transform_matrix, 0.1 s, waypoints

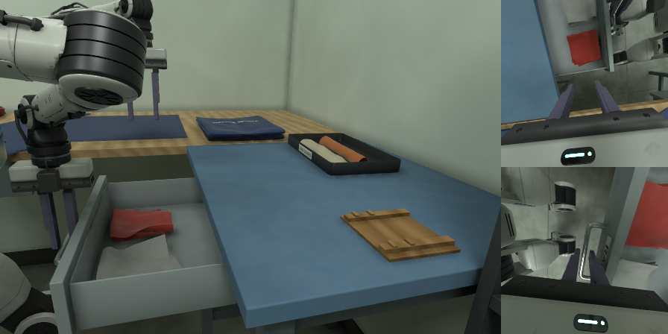R 239 -56 730, 0 0 -100, 99 -11 0, 22. L 425 158 942, -2 -11 -99, -99 13 0, 51. Base. Camera 355 -735 1087, 37 88 -31, 93 -38 3
right matrix: 0.106 0.994 0.000 0.239 0.994 -0.106 -0.004 -0.056 -0.004 0.000 -1.000 0.730; gripper: 0.022
left matrix: -0.130 -0.991 -0.015 0.425 -0.986 0.131 -0.107 0.158 0.108 0.001 -0.994 0.942; gripper: 0.051
base: 0.000 0.000 0.000

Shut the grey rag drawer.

right matrix: 0.104 0.995 0.002 0.239 0.995 -0.104 0.000 -0.055 0.000 0.002 -1.000 0.722
left matrix: -0.130 -0.991 -0.016 0.424 -0.986 0.131 -0.107 0.158 0.108 0.001 -0.994 0.941
